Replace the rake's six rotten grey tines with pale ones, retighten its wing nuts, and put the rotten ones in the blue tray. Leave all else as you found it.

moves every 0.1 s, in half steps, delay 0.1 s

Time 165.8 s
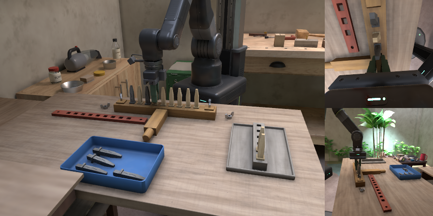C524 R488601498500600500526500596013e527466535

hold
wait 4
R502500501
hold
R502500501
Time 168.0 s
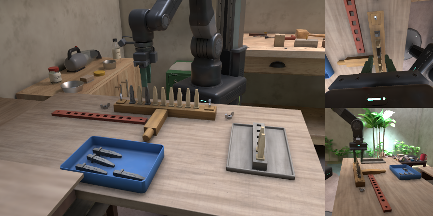C524 R481585500500600500526500596034e530462546

R500546500
R500562500
R499562502
R501550502
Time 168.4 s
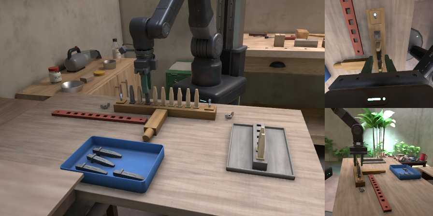C524 R481595500500600500526500596034e525466538

R501532502
R502514501
hold
hold
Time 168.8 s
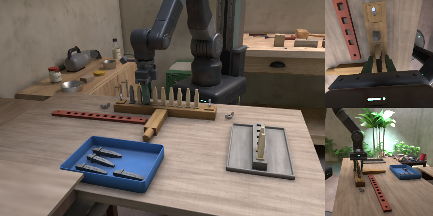C524 R481601500500600500526500596034e523467535

hold
R499500502499500502466
hold
R501500502500500500500
hold
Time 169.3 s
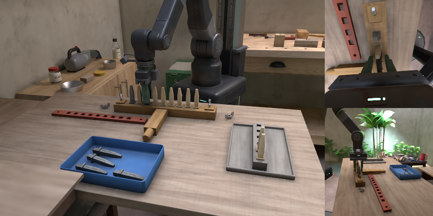C524 R481601500500600500526500596034e523467535

hold
R500498500
hold
hold
hold
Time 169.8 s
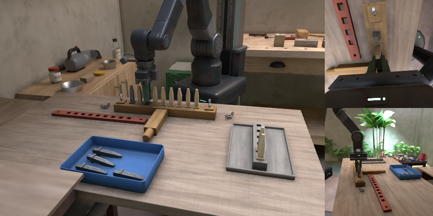C524 R481601500500600500526500596013e523467535

hold
R502476501
R502450501
R502420501
R501400496
R497398474502500507500
